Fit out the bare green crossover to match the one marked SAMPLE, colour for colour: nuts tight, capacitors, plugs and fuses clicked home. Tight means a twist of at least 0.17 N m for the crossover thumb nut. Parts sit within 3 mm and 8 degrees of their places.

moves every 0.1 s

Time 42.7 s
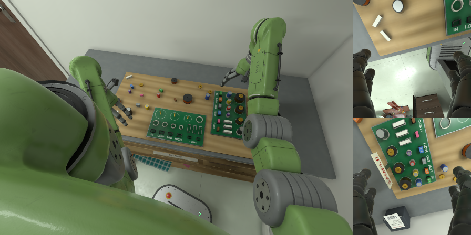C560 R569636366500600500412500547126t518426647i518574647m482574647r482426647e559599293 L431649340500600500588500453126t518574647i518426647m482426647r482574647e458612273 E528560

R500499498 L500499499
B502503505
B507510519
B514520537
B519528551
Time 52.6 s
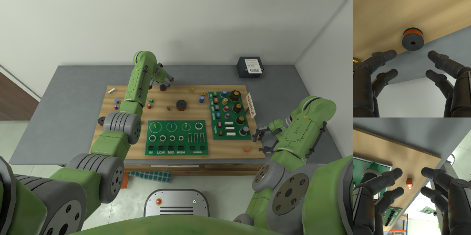C560 R594670312468594488536500407029t518477647i518522646m482522646r482477646e563608261 L482670406524589540415500553049t518532646i518467646m482467646r482533646e457614304 E500560

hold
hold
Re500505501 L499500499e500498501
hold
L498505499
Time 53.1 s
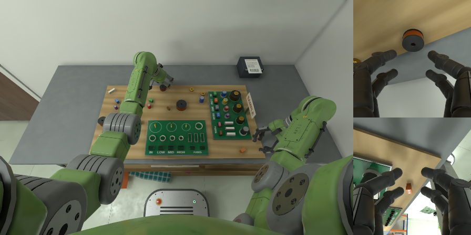C560 R594669312468594488536500407029t518477647i518522646m482522646r482477646e563610261 L482670405524588540415500553049t518532646i518467646m482467646r482533646e457613303 E500560

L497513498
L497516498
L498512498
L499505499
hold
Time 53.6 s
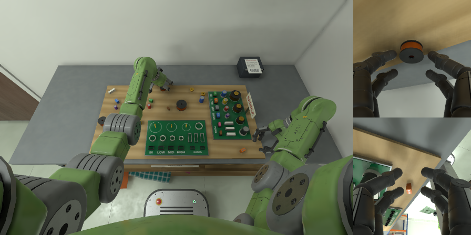C560 R594669312468594488536500407029t518477647i518522646m482522646r482477646e563609261 L481676405524588540415500553049t518532646i518467646m482467646r482533646e457615303 E500560

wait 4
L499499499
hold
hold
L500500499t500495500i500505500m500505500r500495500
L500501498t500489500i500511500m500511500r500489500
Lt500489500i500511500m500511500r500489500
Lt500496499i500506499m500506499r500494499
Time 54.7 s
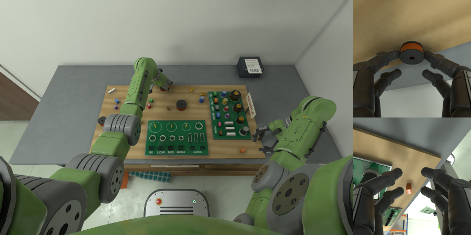C560 R594669312468594488536500407029t518477647i518522646m482522646r482477646e563609261 L481677405524588540415499553034t518524647i518475647m482476646r482524646e457615303 E500560

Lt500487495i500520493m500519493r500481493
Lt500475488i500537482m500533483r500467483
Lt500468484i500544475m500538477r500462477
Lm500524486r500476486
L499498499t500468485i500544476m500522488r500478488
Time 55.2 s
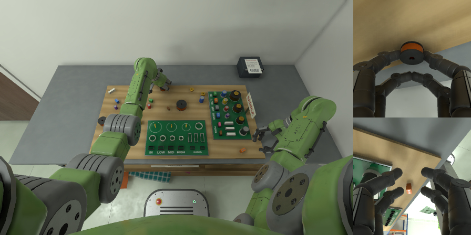C560 R594669312468594488536500407029t518477647i518522646m482522646r482477646e563609261 L481677405524588540415500553029t518522645i518477646m482495638r482505638e457615303 E500560

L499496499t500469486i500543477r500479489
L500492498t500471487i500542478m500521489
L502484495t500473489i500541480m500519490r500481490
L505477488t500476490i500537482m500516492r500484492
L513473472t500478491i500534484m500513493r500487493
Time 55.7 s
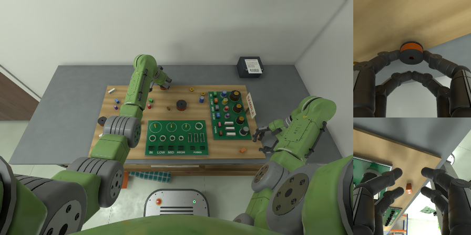C560 R594670312468594488536500407029t518477647i518522646m482522646r482477646e563609261 L483670403524588540415499552029t519521646i518476646m482495640r482505640e457616301 E500560

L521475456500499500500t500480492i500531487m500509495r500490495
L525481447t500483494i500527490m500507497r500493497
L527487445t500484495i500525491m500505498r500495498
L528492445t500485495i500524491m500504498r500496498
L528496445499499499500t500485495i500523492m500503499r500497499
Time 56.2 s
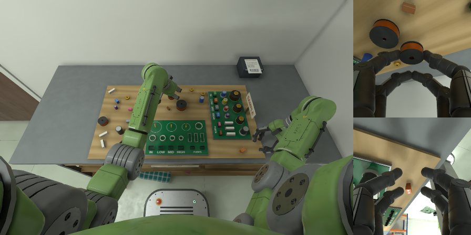C560 R594669312468594488536500407029t518477647i518522646m482522646r482477646e563610261 L496661376523588541414499551030t519522646i518476646m482494641r482506641e460624278 E500560

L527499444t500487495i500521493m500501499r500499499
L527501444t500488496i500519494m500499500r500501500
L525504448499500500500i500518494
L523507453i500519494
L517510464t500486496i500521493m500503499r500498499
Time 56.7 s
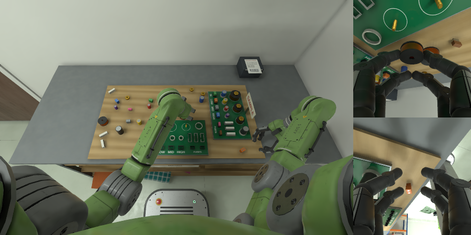C560 R594670312468594488536500407029t518477647i518522646m482522646r482477646e563610262 L510663348523588541413499550030t519522646i518476646m482492641r482507641e458629258 E500560

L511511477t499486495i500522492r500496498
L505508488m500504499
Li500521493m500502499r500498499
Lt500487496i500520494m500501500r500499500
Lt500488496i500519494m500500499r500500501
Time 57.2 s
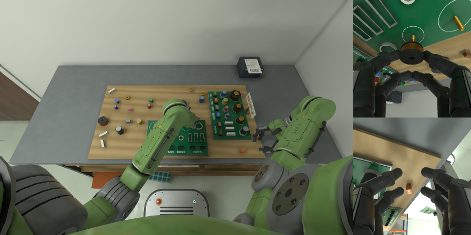C560 R594670312468594488536500407029t518477647i518522646m482522646r482477646e563610261 L513666342523588541414500550030t518522646i518476646m482493642r482507641e456630254 E500560

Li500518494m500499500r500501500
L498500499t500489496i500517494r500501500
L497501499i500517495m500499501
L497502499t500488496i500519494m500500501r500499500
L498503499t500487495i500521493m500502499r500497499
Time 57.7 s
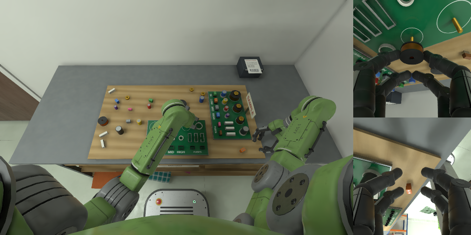C560 R594670312468594488536500407029t518477647i518522646m482522646r482477646e563610261 L513667342524588541414500550031t518522646i518476647m482492642r482508642e456630254 E500560

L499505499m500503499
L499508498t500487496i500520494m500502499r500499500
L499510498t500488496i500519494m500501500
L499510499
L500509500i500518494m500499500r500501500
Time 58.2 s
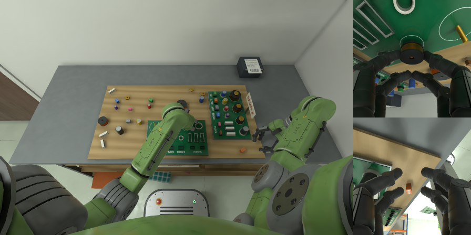C560 R594670312468594488536500407029t518477647i518522646m482522646r482477646e563610261 L513672342523588541414500550031t518522646i518476647m482493642r482507642e455631253 E500560

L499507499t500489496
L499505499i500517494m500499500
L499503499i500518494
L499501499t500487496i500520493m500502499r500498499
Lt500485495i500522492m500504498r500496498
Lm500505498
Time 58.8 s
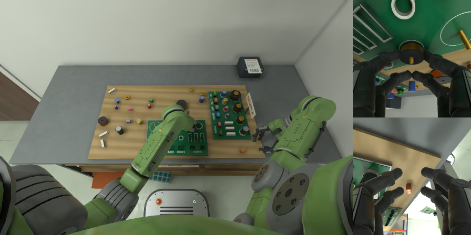C560 R594670312468594488536500407029t518477647i518522646m482522646r482477646e563610261 L513674342523588541414500550030t518522646i518476646m482493641r482507641e455632253 E500560

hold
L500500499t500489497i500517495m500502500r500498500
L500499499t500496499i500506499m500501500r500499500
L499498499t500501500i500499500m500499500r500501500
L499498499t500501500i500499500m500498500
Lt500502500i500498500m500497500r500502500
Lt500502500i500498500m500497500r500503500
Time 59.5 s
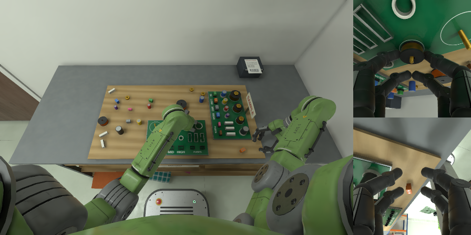C560 R594670312468594488536500407029t518477647i518522646m482522646r482477646e563610261 L513674342523588541414500550035t518525647i518474647m482492642r482508641e455632253 E500560

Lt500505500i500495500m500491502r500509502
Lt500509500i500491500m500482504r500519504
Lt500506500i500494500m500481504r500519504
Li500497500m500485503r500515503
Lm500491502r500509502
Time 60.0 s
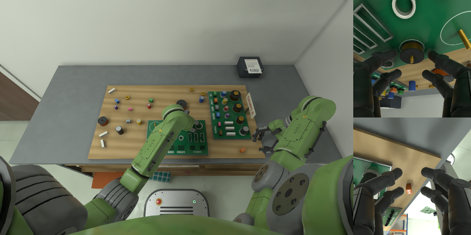C560 R594670312468594488536500407029t518477647i518522646m482522646r482477646e563610261 L513674342523588541414500550050t518533647i518467647m482472646r482528646e455632253 E500560

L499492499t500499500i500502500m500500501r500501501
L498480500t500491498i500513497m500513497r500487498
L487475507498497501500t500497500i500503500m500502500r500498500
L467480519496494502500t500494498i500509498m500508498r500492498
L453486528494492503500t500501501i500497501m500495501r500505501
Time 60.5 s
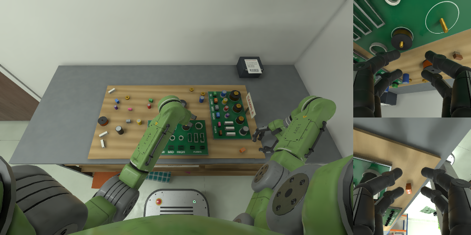C560 R594670312468594488536500407029t518477647i518522646m482522646r482477646e563610262 L506665346520590539411500546038t518527646i518473646m482475646r482525646e456629257 E500560

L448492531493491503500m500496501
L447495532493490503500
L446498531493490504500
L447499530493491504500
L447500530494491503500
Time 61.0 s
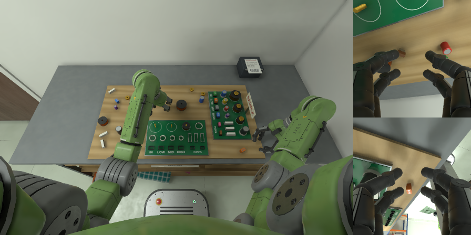C560 R594670312468594488536500407029t518477647i518522646m482522646r482477646e563610261 L477663363509595529405500531041t518528647i518471647m482472647r482528646e455623272 E500560

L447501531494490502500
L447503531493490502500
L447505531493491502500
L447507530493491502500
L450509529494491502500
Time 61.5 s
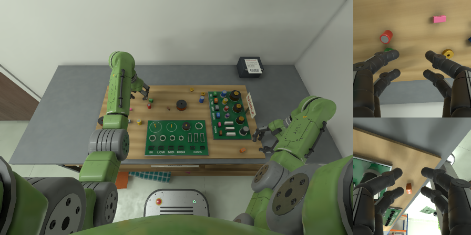C560 R594669312468594488536500407029t518477647i518522646m482522646r482477646e563610261 L448666380503599516401501514041t518528647i518471647m482472647r482528646e448614293 E500560

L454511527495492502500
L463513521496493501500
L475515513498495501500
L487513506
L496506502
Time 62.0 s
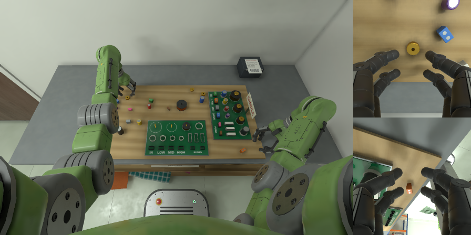C560 R594669312468594488536500407029t518477647i518522646m482522646r482477646e564609260 L431674389501600508400500503041t518528647i518471647m482472647r482528646e441606307 E500560

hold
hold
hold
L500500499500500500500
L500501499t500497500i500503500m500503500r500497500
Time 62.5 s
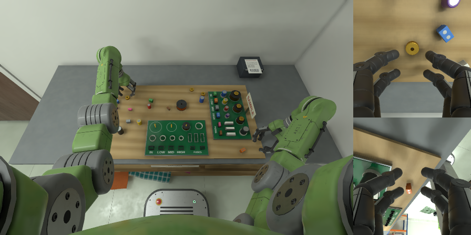C560 R594669312468594488536500407029t518477647i518522646m482522646r482477646e563610261 L431674390500600509400500503041t518528647i518471647m482472647r482528646e441606308 E500560

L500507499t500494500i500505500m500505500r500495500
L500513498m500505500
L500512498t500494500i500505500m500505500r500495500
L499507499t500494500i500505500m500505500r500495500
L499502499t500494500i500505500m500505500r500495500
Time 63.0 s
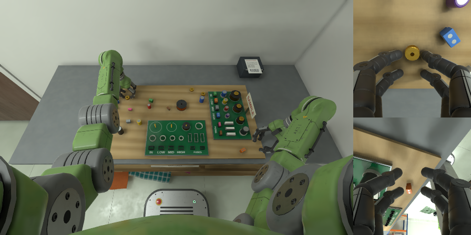C560 R594669312468594488536500407029t518477647i518522646m482522646r482477646e563609261 L430679390500600509400500503027t518520647i518478646m482478647r482522646e441607308 E500560

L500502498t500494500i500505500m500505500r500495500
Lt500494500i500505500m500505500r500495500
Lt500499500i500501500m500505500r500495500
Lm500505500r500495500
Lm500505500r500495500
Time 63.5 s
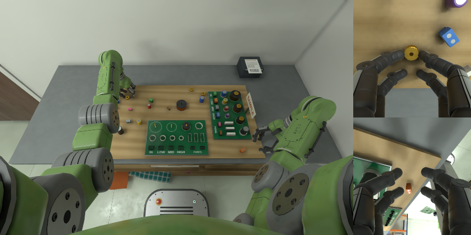C560 R594670312468594488536500407029t518477647i518522646m482522646r482477646e563610261 L430679390500600509400499503021t518517647i518480647m482485647r482515647e441607308 E500560

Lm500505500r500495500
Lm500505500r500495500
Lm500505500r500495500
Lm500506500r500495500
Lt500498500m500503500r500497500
